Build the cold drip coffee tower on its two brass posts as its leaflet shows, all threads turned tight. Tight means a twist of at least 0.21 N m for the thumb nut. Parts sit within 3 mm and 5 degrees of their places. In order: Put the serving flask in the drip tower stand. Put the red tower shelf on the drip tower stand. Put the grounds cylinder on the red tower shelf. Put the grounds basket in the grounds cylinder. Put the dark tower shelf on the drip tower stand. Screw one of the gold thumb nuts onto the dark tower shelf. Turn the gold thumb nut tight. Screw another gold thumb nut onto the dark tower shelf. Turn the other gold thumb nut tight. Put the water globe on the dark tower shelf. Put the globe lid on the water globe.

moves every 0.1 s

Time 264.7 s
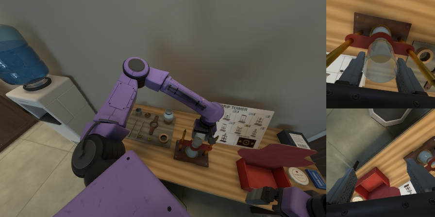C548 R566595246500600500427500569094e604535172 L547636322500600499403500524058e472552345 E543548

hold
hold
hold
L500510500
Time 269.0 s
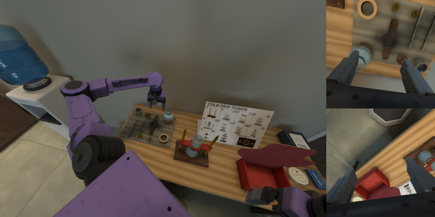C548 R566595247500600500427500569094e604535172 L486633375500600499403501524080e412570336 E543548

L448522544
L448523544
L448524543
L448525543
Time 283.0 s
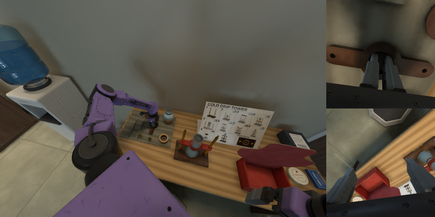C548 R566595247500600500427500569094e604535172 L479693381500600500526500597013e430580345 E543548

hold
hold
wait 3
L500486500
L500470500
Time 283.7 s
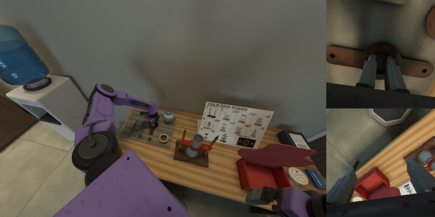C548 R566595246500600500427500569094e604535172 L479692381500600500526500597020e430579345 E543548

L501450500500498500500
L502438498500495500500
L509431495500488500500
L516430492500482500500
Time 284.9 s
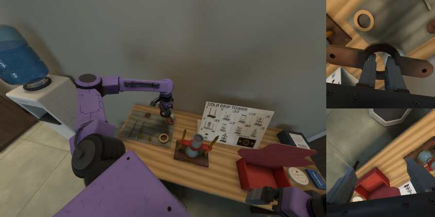C548 R566595247500600500427500569094e604535172 L504637367500600500452500588020e425565343 E543548

L551460463500463500500e539474511
L551462461499463500500
L551465459499465500500
L551468457499466500500
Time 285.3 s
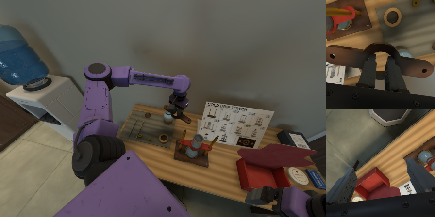C548 R566595247500600500427500569094e604535172 L521624354500600500421499561020e438555346 E543548

L550471454499469500500
L549473452500472500500e549468494
L547477448500477499500e548472491
L544483446500483499500e547476489
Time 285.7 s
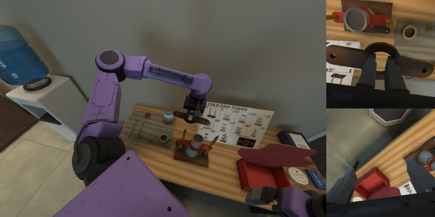C548 R566595247500600500427500569094e604535172 L537615339499600500405499532020e455544345 E543548

L535494449499490499500e542482489
L527505456e535491492
L516516470e524500496
L508521483e515506500
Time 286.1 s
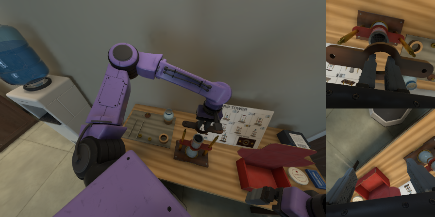C548 R566595247500600500427500569094e604535172 L547615324499600500403500523020e467539342 E543548

L502518494e507507502
hold
L499504500500500500500
hold
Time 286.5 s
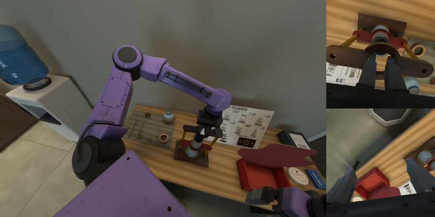C548 R566595246500600500427500569094e604535172 L547619322500600499403500524020e469541342 E543548

hold
hold
hold
hold
L500502500
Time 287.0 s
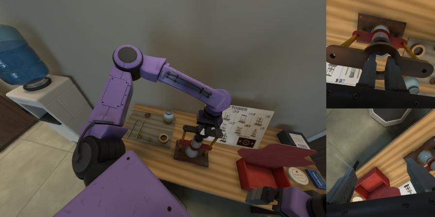C548 R566595247500600500427500569094e604535172 L547620322500600500403500524020e469541342 E543548

L501504500501500500500
L501506500
L501507500
L500507500
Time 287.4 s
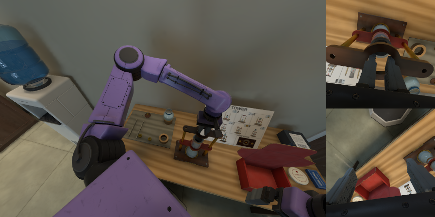C548 R566595247500600500427500569094e604535172 L548621322500600500403500524020e470541342 E543548

L499507500
L500500500
hold
L501495500
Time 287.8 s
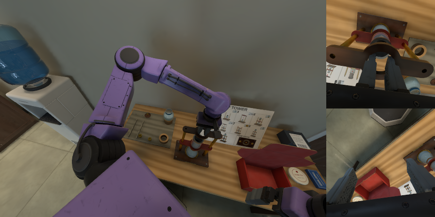C548 R566595246500600500427500569094e604535172 L548622322500600500403499524020e470541342 E543548

hold
hold
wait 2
L499500500
L499499500500499499500
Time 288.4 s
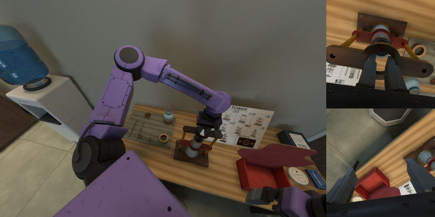C548 R566595247500600500427500569094e604535172 L548622322500600500403500524020e470541342 E543548

L499500500
L499501500
L499503500
L500505500
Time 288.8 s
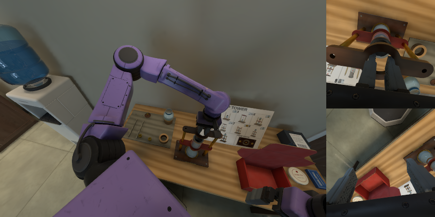C548 R566595247500600500427500569094e604535172 L547622322501600501403500523020e470541342 E543548

L500506500
L500507500
L500507500
L500507500
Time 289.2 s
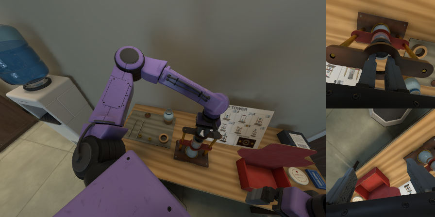C548 R566595247500600500427500569094e604535172 L547624322500600500403500523020e470542342 E543548

L500506500
L500506500
hold
L499503500
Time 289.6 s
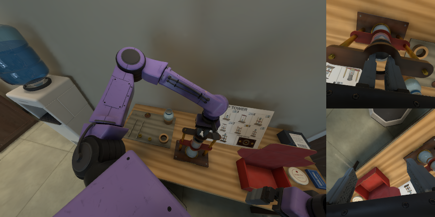C548 R566595247500600500427500569094e604535172 L547626322501600501403500523020e471542342 E543548

hold
hold
L500501500499500500492
hold
hold
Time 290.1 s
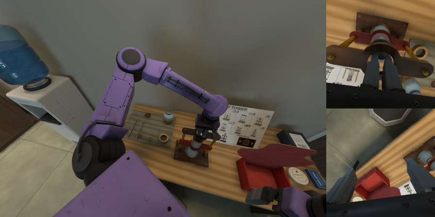C548 R566595247500600500427500569094e604535172 L547626322500600500403500523012e471543342 E543548

hold
L500500499
hold
hold
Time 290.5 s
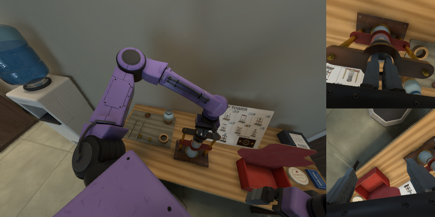C548 R566595247500600500427500569094e604535172 L547626322500600500403500523012e471543342 E543548

hold
hold
L500487500e497497499
L499474501e493492498
L496465506e486488497
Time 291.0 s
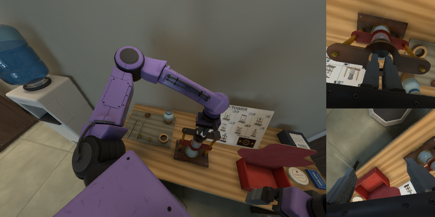C548 R566595247500600500427500569094e604535172 L547622322500600500403500523012e470542342 E543548

L490466512500499500500e480489498
L478476523500497500500e470495501
L467488533500495500500e459503505
L456502539500493501500e451510507
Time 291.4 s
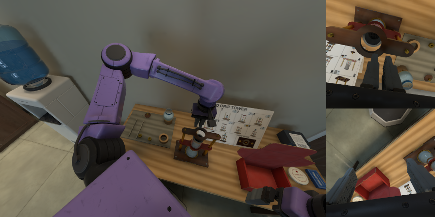C548 R566595247500600500427500569094e604535172 L540614330501600500402501519012e461539343 E543548

L450512539500491501500e447516506
L446520535500490501500e445521504
L444525530500490501514e443525501
L442528525500489501500e442530498
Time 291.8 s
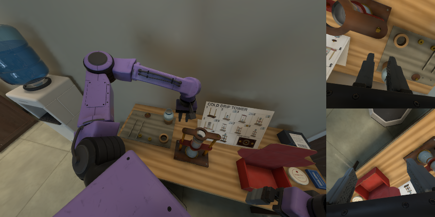C548 R566595246500600500427500569094e604535172 L523620341500600500400501509026e443546344 E543548

L442531522500489500500
L442534518501488500500
L442537514501488501513
L443539510500488501500
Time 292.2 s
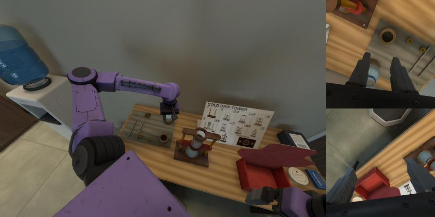C548 R566595246500600500427500569094e604535172 L504631348501600500400501495039e424558341 E543548

L445542506500488501500
L447545503500489501500
L450548501500489501500
L454552499500490501500
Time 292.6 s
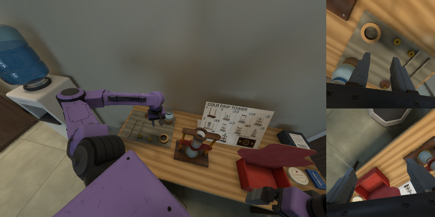C548 R566595247500600500427500569094e604535172 L487646349501600499402501483039e407575332 E543548

L458556497500490501500
L464560496501491501500
L470562495501491501500
L479563496501493500500
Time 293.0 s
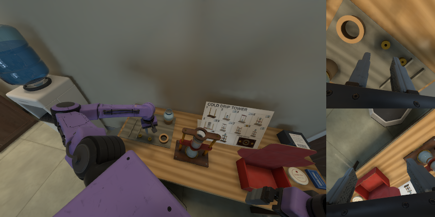C548 R566595247500600500427500569094e604535172 L476665348500600500404500472039e400585323 E543548

L486561497500495500500
L492552498
L496540500
L498524501
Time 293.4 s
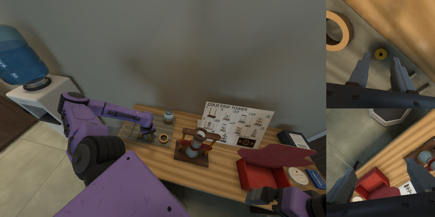C548 R566595246500600500427500569094e604535172 L473681347500600499405500469039e406578330 E543548

hold
hold
hold
hold
